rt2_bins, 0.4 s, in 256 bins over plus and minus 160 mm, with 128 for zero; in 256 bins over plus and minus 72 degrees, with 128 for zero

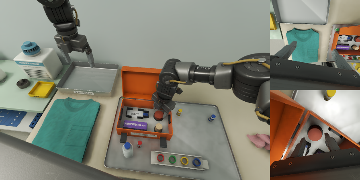R 513 6 69, 1 1 -100, -55 -84 -1, 59. L 495 395 321, 0 0 -100, 0 -100 0, 110. Base. Camera 124 24 687, 61 19 -77, 30 -95 0

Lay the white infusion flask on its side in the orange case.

0 94 132 164 141 116 159 119 128 128 128 128 128 128 0 128 128 128
